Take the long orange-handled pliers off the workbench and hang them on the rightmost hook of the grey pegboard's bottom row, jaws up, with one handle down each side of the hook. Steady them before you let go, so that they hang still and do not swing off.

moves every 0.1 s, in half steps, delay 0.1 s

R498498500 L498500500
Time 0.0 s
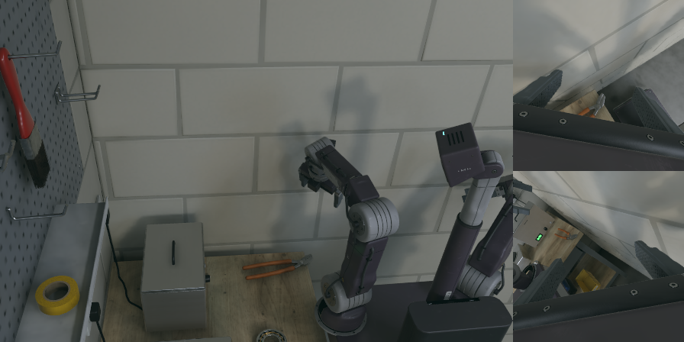C537 R678752563417553521546541579110e688700509 L561748556516588545578517440110e575693468

L496504498500502500500
L491512495498506498500
L481530490496512498500
L468548486494518497500
L458564483493522495500
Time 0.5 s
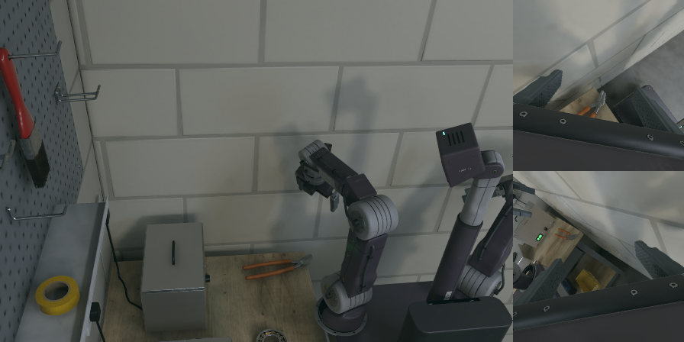C537 R678752563417553521546541579110e688700509 L559752555519589542574515435110e575693469

L449572480493526495500
L445578476493528495500
L445578474493530495478
R500500498 L447580474493528495500
L449580476495528495500
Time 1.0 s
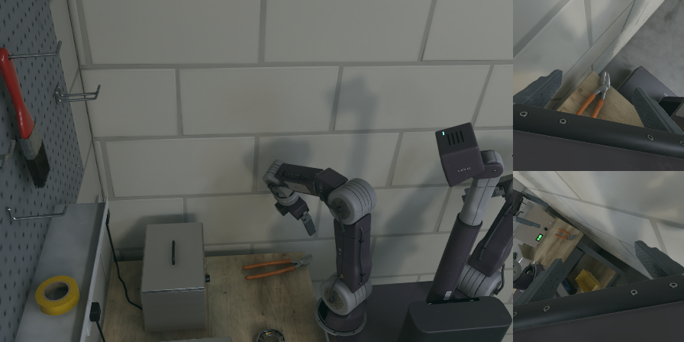C537 R678752564417553521546541579110e688700509 L545772549534589530556506417108e565693483

L451582476495528495500
L453582475498528496500
L459578477498528496500
L465572480498526496500
L476556487500518496500
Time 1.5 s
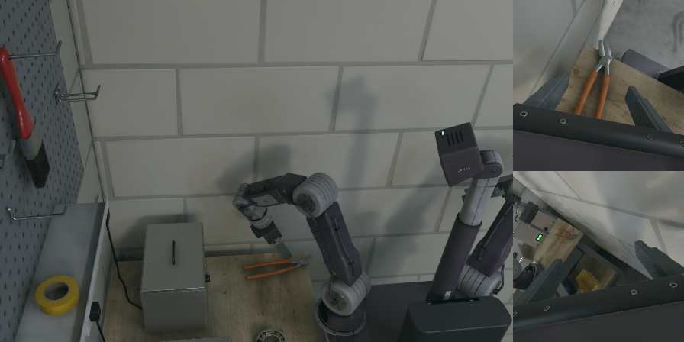C537 R678752563417553521546541579110e688700509 L533794543546587517533501406088e546700497

L487536491500512498500
L493518495
L498506496500502502500
hold
hold
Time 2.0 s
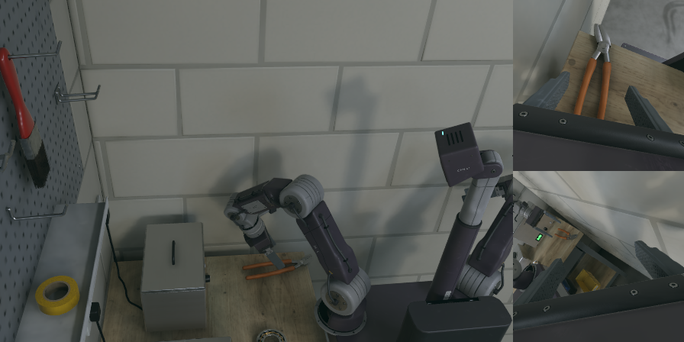C537 R678752563417553521546541579110e688700509 L530802541548587513525500403088e538705502

hold
hold
L502512502
L504528504
L511548505
L517560504500502500500
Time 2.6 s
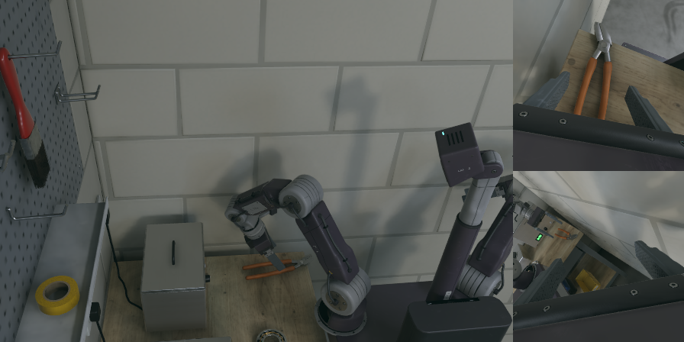C537 R678752563417553521546541579110e688700509 L531805542548587513525500403088e537706503

L517552504
L512534503500500500500
L506516499
hold
hold
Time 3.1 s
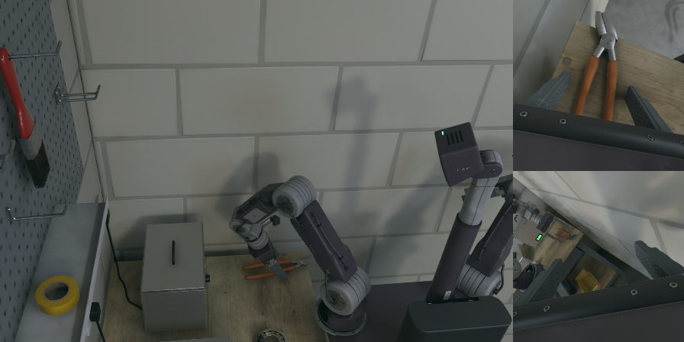C537 R678752564418553521546541579110e688700509 L534816543549586512524500403088e534710507

L500498498500500500460
L502498500500500500460
L502498500500500500460
L500498498500500500460
L500498498500500500460
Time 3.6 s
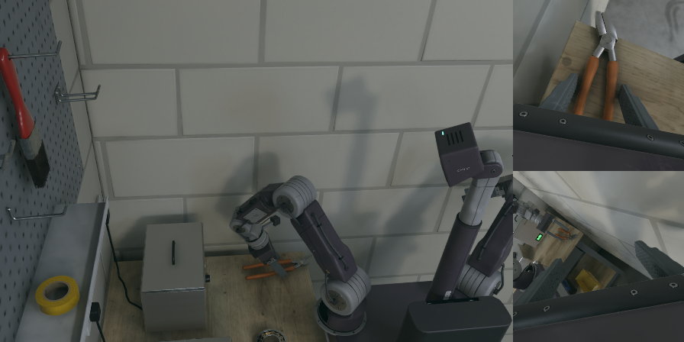C537 R678752563417553521546541579110e688700509 L534816543549586512524500403054e534710507

L500498498500500500490
L500498498500500500490
L500498498500500500490
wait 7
L500496496
hold
hold
hold
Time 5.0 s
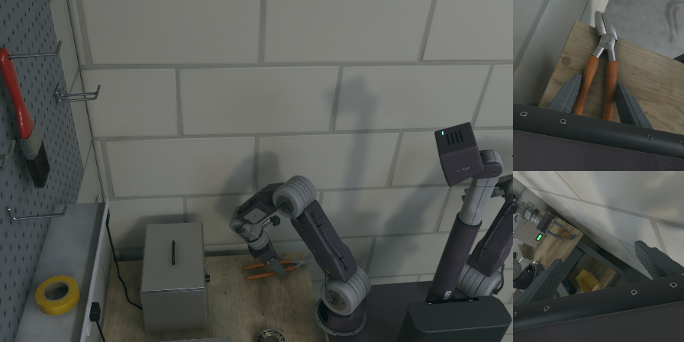C537 R677752564418553520546541579110e688700509 L534816542549586512524500403054e534710507

R500496498 L500494500
R500486498e500486500 L500484500e500486500
R502472498e500472500 L500470498e500470500
R502458498e500460500 L500456498e502458498
R502450498e498458500 L500446498e505452495
R500446498e498456498 L500442498e505452495
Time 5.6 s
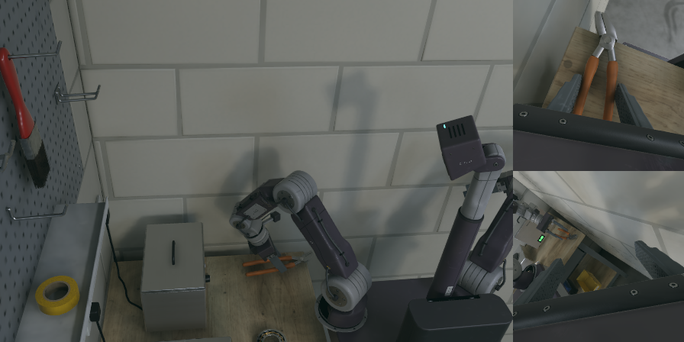C537 R677747564418553521546541579110e688695508 L534810543549586512524500403054e534705507

R500452498e500458500 L500450498e504454498
R502458498e500458500 L500456498e500458500
R502460500e502458502 L502458498e500458500
R502458500e500458500 L502454498e500456500
R500456498e500458500 L500454498e502456500
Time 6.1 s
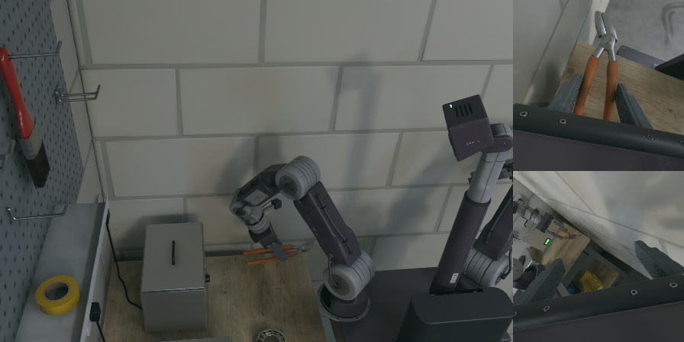C537 R677734564418553520546541579110e688683508 L534797543549586512524500403054e535693506

R500458496e500458500 L500456498e500458500
R502458498e500458500 L500456498e500458500
R502458498e500458500 L500456500e500458500
R502466498e502460502 L500464500e498462502
R502478498e502466502 L502476498e496470504
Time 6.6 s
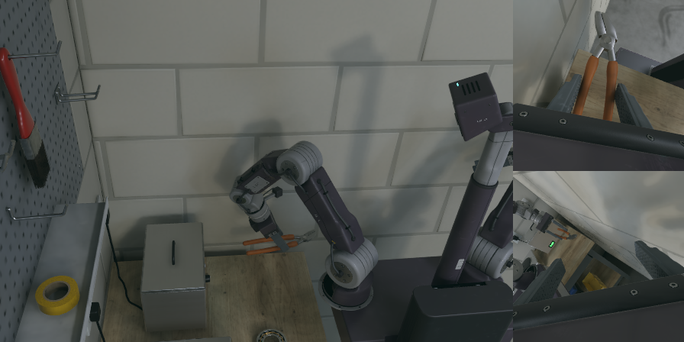C537 R677723564418553521546541579110e688672508 L534786543549586512524500403054e535681506

hold
hold
hold
hold
hold
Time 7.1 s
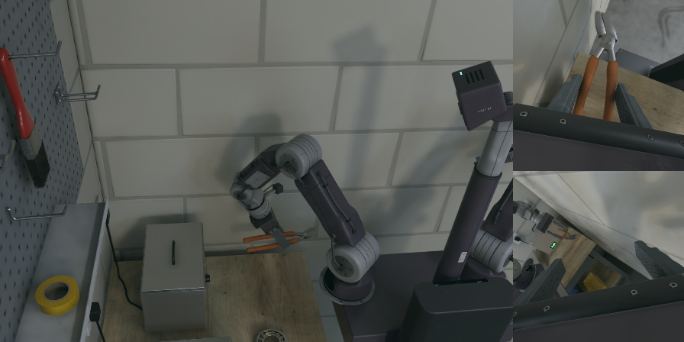C537 R677720564418553521546541579110e688668509 L534784543549586512524500403054e534678507

R500498498 L495486495500496502500
L489478493502490504500
L482466488505484505500
L478456484505480509500
L470440483506472513500
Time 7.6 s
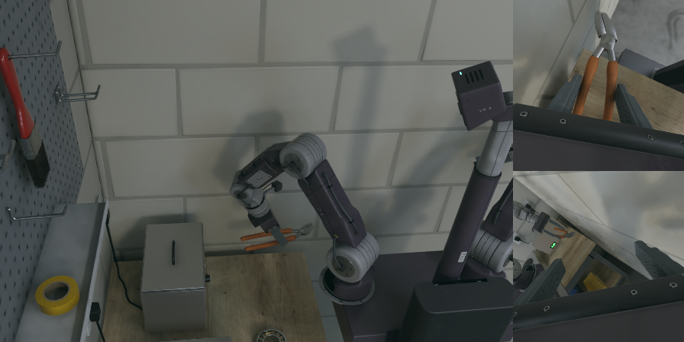C537 R677720564418553520546541579110e688667509 L531779541544588518533503406054e536675503

L462428484508466515500
L458418485510460515500
L454416485512458517500
L448414488514458518500
L444416488514458520500
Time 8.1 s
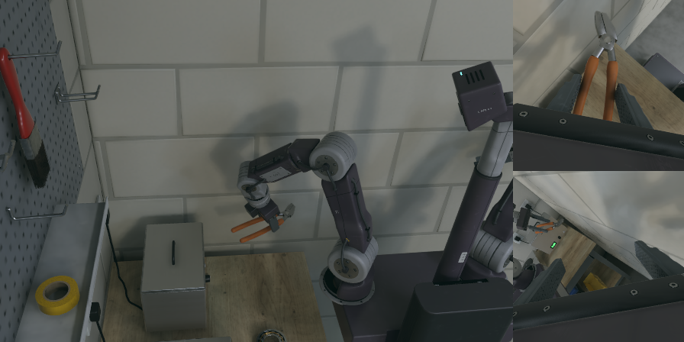C537 R677720564417553520546541579110e688667509 L520759537521590538562518424054e551664488

L443416491514458518500
L441414491514458518500
L434412490514458520500
L432410488514458520500
L430408486516458520500
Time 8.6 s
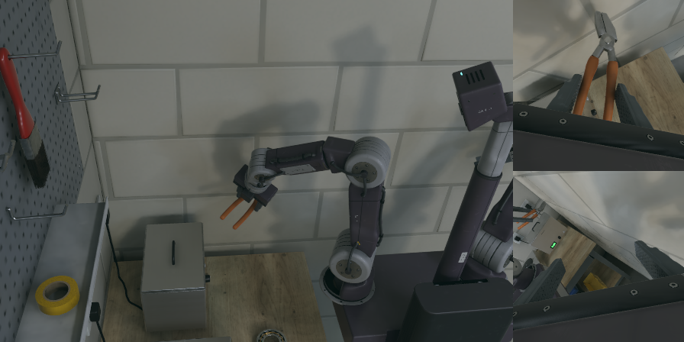C537 R677720563417553520546541579110e688667509 L503736534486584552581540457054e568660478

L428406484518460520500
L427404480518460520500
L429404478518462520500
L433404478521462522500
L435404475523464522500
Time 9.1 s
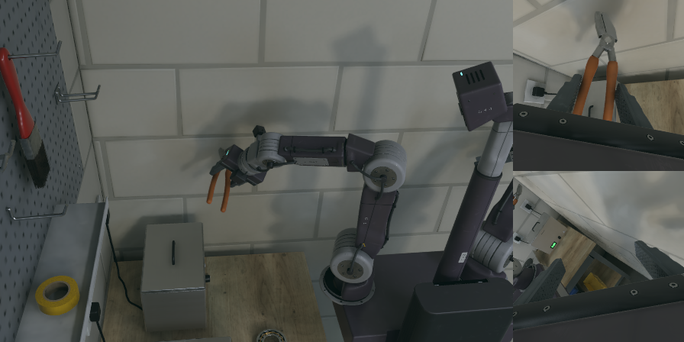C537 R677720563417553521546541579110e688667509 L484711529452570553581558496054e577660475

L436402471523466522500
L438400469525466521500
L440400467527466521500
L443398464529466521500
L447398462529468523500
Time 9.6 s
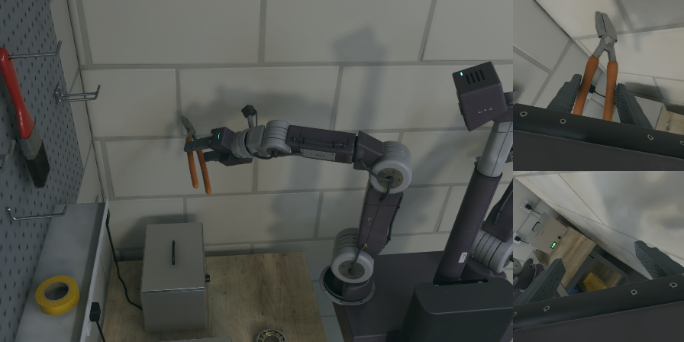C537 R677720563417553521546541579110e688667509 L467685521425546546564568536054e580661474

L453398459531470525500
L459398457533470524500
L462398454533472524500
L466402452533474526500
L470406449535476526500
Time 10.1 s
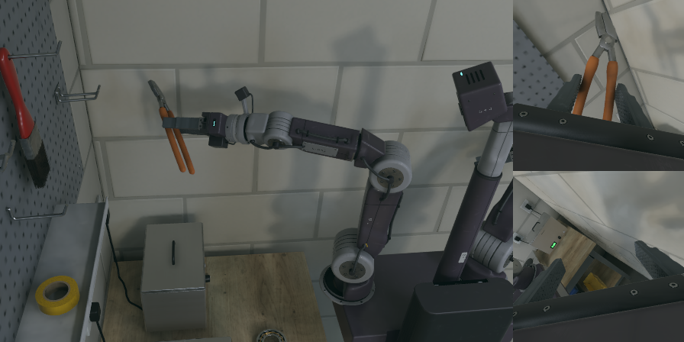C537 R677720563417553521546541579110e688667509 L455658509407516532535563570054e580660475

L476410446537478526500
L479414444537478526500
L481418444536480528500
L483420444536482530500
L481424444536484530500
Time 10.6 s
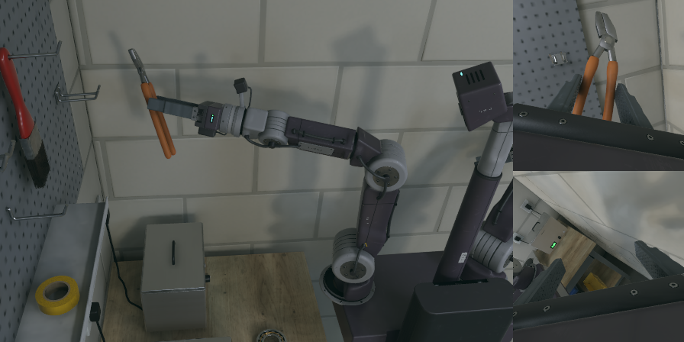C537 R677720563417553521546541579110e688667509 L449635494402484513506540592054e577660476

L480428448536488532500
L476434452534490532500
L473442461530492531500
L472454471523494525500
L478466482516496520500
